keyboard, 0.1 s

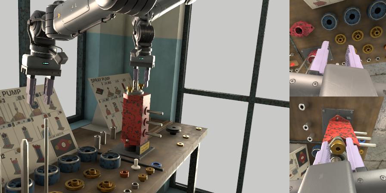R -5 168 1177, -1 100 1, 98 1 -20, 34. L -291 176 783, -9 100 -1, 76 7 64, 36. Base. Camera 452, 1 18 98, 100 -7 0

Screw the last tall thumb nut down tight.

R> x34
